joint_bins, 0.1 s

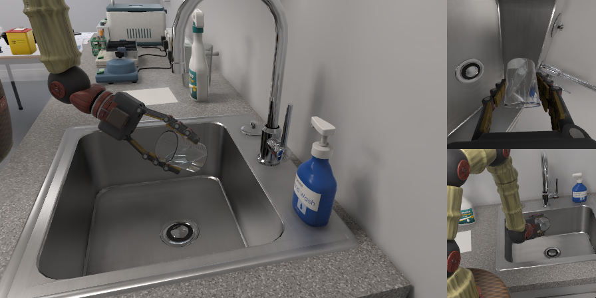R joints 27 35 56 83 -1 -56 68, 642 -307 186, 79 -39 -48, 56 15 81, 68. Torso joints 400. Camera 576 -904 524, 23 85 -48, 97 -25 2

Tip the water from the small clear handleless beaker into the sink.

129 130 129 126 127 123 143 123 128
